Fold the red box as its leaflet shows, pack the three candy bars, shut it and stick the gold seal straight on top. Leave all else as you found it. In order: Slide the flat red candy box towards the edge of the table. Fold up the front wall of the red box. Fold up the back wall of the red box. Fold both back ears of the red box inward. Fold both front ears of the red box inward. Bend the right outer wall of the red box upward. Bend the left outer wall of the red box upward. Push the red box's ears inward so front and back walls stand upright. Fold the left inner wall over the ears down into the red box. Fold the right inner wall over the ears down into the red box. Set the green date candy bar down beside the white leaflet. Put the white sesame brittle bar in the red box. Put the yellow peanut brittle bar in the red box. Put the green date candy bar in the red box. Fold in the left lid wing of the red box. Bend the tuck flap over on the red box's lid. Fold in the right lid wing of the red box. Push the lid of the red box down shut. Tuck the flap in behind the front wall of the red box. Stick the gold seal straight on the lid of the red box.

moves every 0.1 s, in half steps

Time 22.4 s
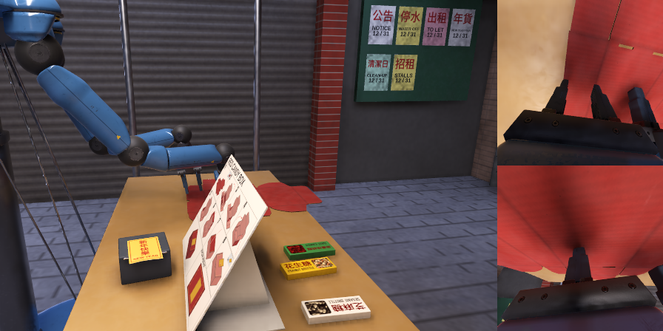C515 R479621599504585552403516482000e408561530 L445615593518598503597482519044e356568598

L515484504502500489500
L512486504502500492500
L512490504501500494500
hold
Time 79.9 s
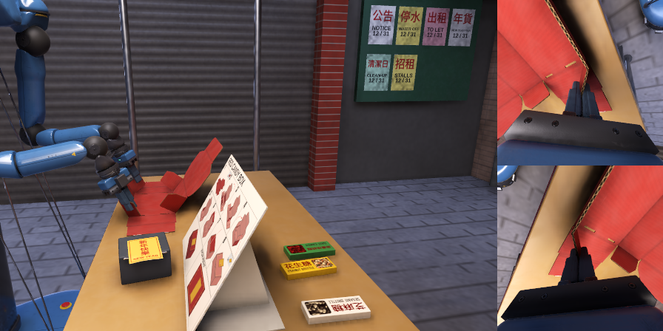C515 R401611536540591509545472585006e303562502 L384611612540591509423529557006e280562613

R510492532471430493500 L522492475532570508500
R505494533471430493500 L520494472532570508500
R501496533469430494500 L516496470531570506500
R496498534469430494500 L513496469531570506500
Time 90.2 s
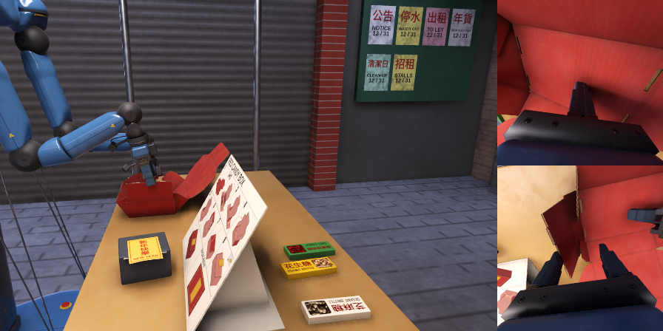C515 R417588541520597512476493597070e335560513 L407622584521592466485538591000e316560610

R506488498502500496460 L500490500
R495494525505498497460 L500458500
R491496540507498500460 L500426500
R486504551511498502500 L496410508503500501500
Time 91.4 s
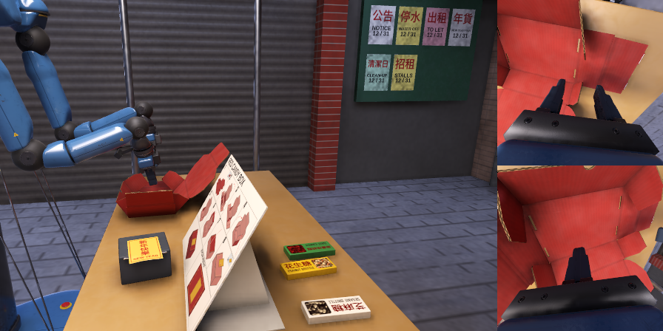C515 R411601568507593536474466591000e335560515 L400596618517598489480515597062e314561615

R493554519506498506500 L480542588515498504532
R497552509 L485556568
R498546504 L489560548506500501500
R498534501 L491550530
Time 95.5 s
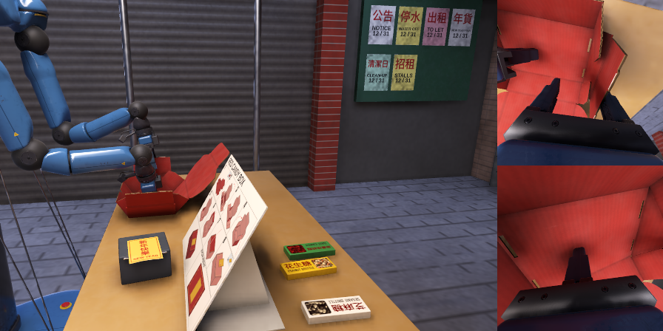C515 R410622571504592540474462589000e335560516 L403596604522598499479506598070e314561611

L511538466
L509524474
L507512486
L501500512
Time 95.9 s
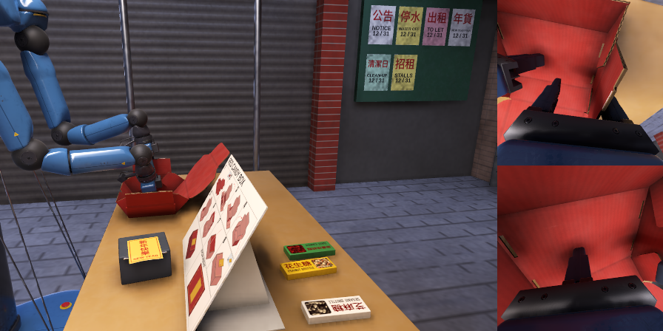C515 R410622571504592540474463589000e335560516 L404601598522598498479506598070e314561609

L495490542498500501494
L487486574
L482488594
L479494598
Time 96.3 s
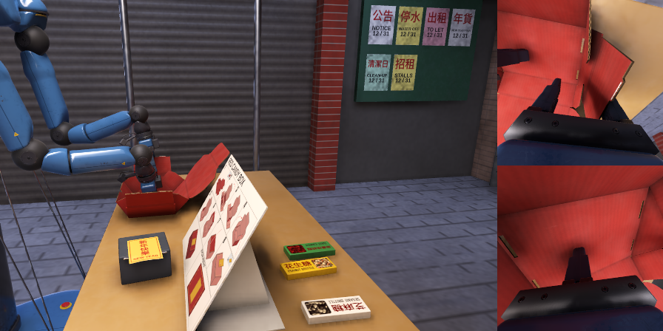C515 R410622571504592540474462589000e335560516 L401598612522598497479507598070e311561612

R498518501 L483498586
R498506501 L491500552
R498488501 L500502517
R498456501
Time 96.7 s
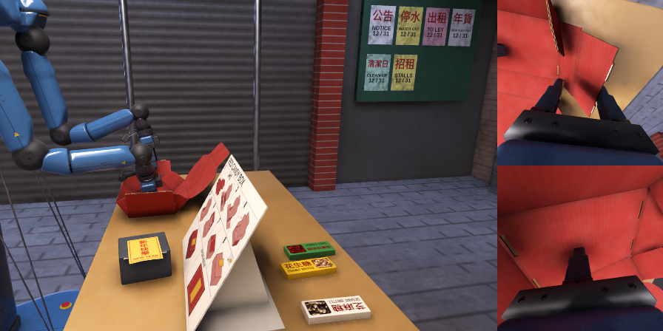C515 R410621572504592539474463589000e335560516 L398598625522598497479507598064e309562614

R502426499500500500540
R509414492498496501540
R521416481496492505540
R539434464491484511538
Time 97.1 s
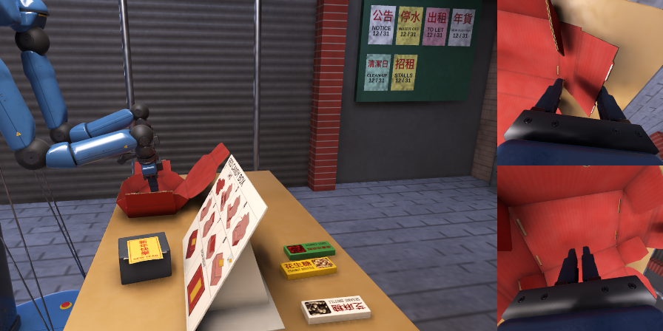C515 R412603569502592538472464589020e338559516 L398598624522598498479507598064e310562614

R557456449488478515500
R572472435486474519500
R579482428483472521500
R572486432483472518500
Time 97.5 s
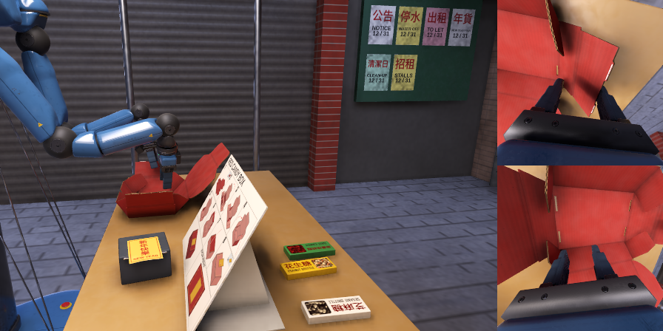C515 R427596556482595527460468586044e361549519 L399598624521598498479507598064e310562614

R562486441486476514500
R544490458491484511500
R525494473493490507500
R511498488
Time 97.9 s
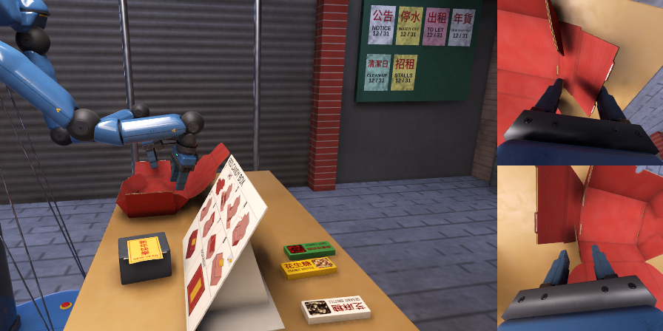C515 R437594546470594516451470582044e376537520 L399598624521598498479507598064e310562614

hold
hold
hold
hold
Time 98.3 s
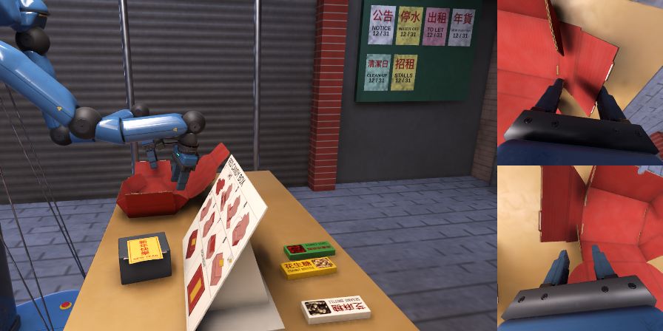C515 R438594546470594516451471582044e377537520 L399598624521598498479507598064e310562614

hold
R500502500
hold
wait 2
R498506501
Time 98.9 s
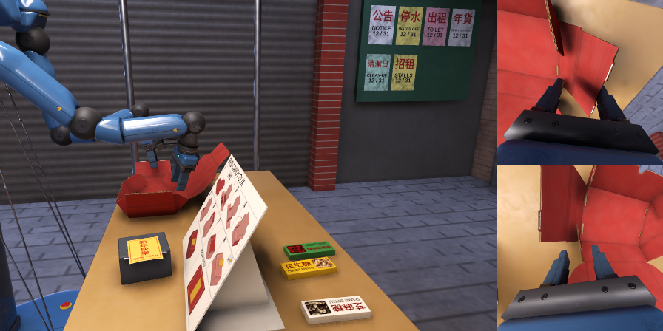C515 R438594546471594516451471582044e377537520 L399598624521598498479507598064e310562614

R496516501
R489530502497502499500
R486542504
R486546507497502499500
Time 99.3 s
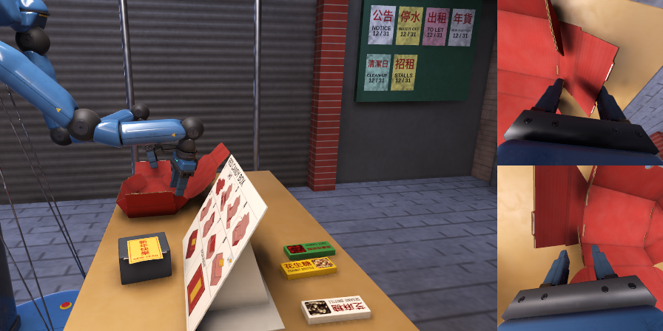C515 R436600546471595515452472583044e375538520 L399598624521598498479507598064e310562614

R484544506497502499500
R489532505499502498500
R494520502499502498460
R496510501500500500460
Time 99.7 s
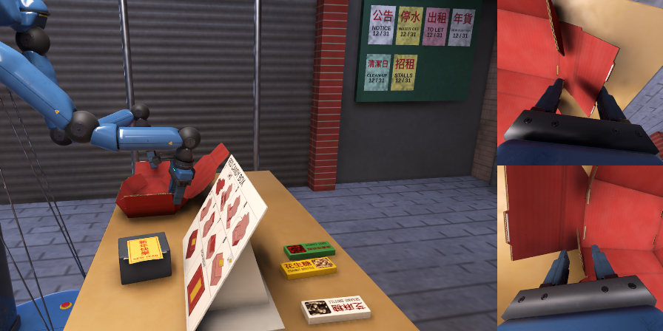C515 R434608547472595514453474584044e373540521 L399598624521598498479507598064e310562614

R497504499500500500460
R500502500500500500463
hold
hold
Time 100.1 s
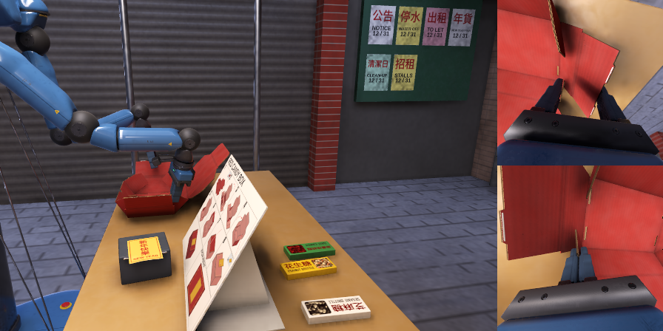C515 R433608548471595514453473584003e374540521 L399598624521598498479507598064e310561614

R497504499498502497500
R489506502494510484500
R482510505490518471500
R476514507490520463500
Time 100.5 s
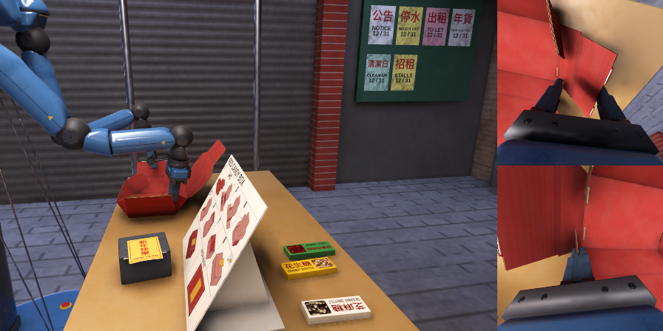C515 R432608548484598512457483588001e364547520 L399598624521598498479507598064e310561614

R474518508494518463500
R474520508495518465500
R476522507497518466500
R476528507499514462500
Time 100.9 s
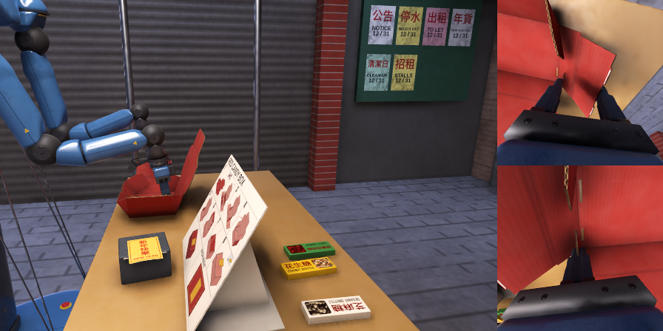C515 R427609549517598509468497595001e343558517 L398598624522598498479507598064e310561614

R471534503503508450500
R473536499505502451500 L503494501
R479532497503498464500 L502484499502502499500
R489524498499498481500 L499478496503510501500
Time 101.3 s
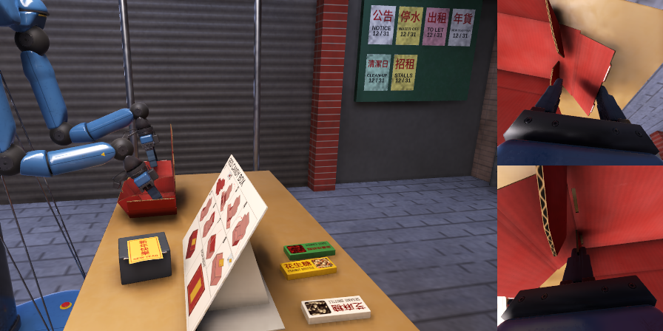C515 R423612549551585512473502596002e320563509 L398596624522598498480506598064e310561614

L497474492506522501500
L497476488508536502500
L492482481513550501500
L490488478516560502500
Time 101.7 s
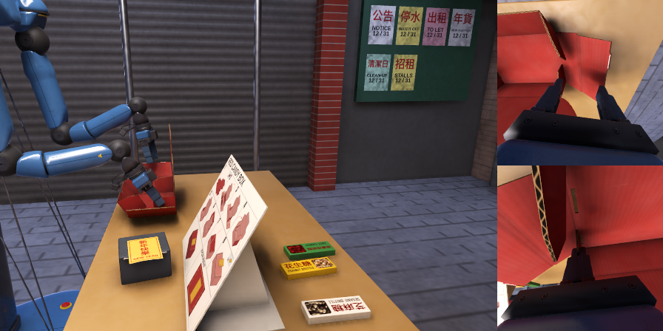C515 R422612549553584513473502596002e319563508 L397591621521598499506500600064e310561614

L488494475516564502500
L488496475516566502500
R495520496 L490498475516568502500
L490498475517568503500
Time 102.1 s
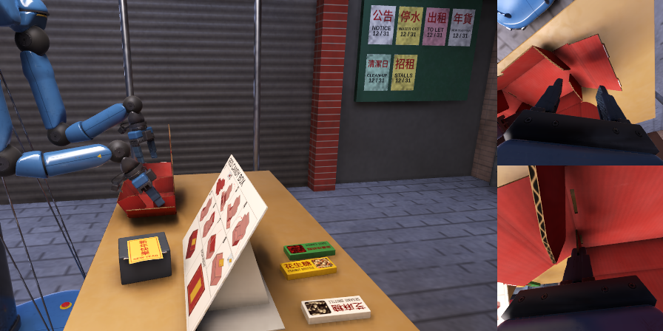C515 R422612549553584513474502597002e319563508 L394590616520598501554488583064e308562613

L489498473518568502500
L488500475516566502500
L489506476513564505500
L491514480511554509500
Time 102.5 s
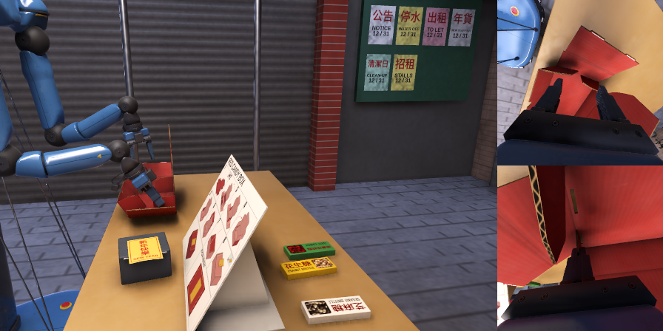C515 R422612549553584513474502597002e319563508 L391590610519598503588482544064e306562612

L496524486506542513500
L499526491501528516500
L501524494498512516500
L502518499497504509500
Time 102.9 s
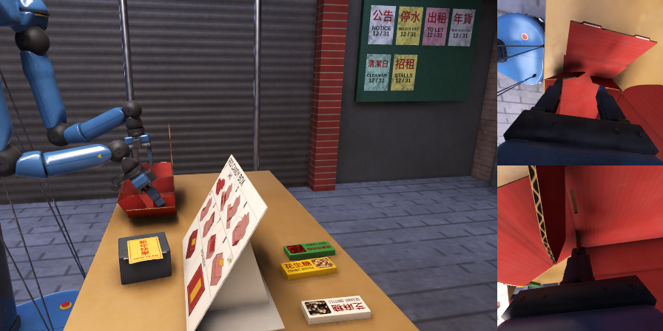C515 R422612549553584513474502597002e319563508 L390595608509600502597491523064e309562611

hold
hold
L502500499
hold
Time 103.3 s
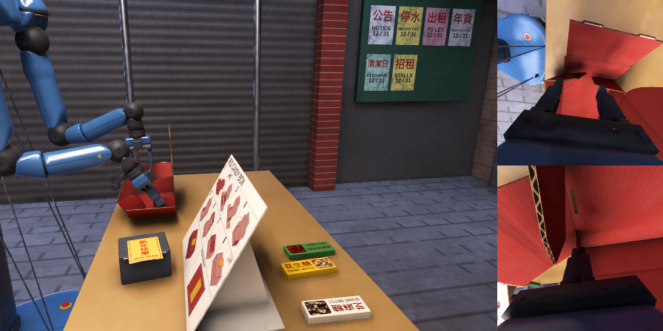C515 R422612549553584513474502597002e319563508 L390596608507600501597492522064e309562611

L502500499501500502500
L502502499
L503504501
L503508501499500503500
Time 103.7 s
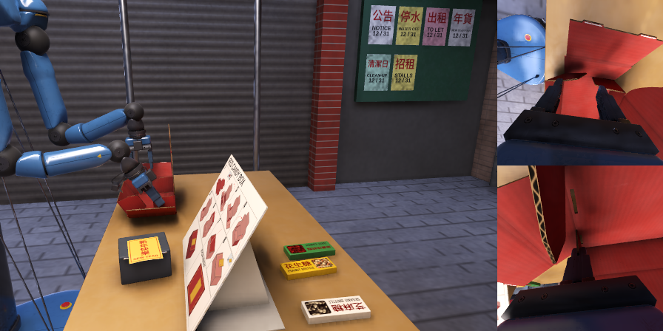C515 R422612549553584513474502597002e319563508 L390597608507600501597493522064e310561611

L502514499499498506500
L502520499499498506500
L502522499499500506500
L502520499499500506500
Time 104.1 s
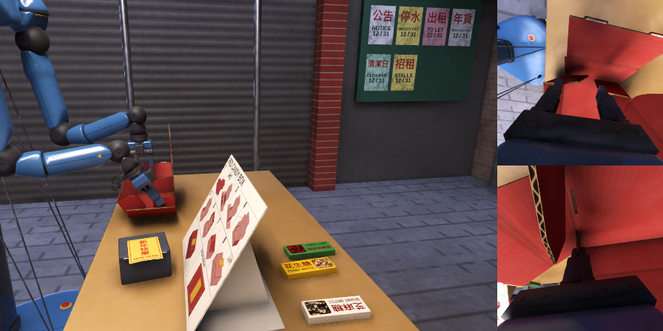C515 R422612549553584513474502597002e319563508 L390601608502600501597498523064e311561611

L502516499499498506500
L503510501
L509508499
L517508496
